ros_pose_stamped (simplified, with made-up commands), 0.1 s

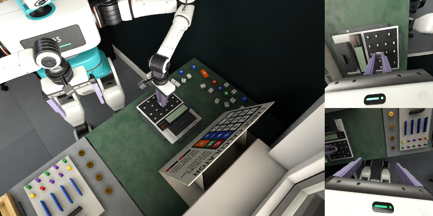R 372 8 254, 0 0 -100, 0 -100 0, 128. L 358 320 56, 0 0 -100, -95 -30 0, 18. Base. Camera 874 121 905, -49 19 -85, 41 91 -3
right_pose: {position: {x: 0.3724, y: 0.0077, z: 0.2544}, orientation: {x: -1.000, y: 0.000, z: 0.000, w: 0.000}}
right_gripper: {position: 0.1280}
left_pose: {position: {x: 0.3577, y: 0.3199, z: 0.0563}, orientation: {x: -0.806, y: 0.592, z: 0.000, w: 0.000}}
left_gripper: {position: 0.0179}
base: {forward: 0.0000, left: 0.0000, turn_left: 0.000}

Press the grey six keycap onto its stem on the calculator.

right_pose: {position: {x: 0.3726, y: 0.0077, z: 0.2543}, orientation: {x: -1.000, y: 0.000, z: 0.000, w: 0.000}}
left_pose: {position: {x: 0.3577, y: 0.3199, z: 0.0453}, orientation: {x: -0.806, y: 0.592, z: 0.000, w: 0.000}}
left_gripper: {position: 0.0000}
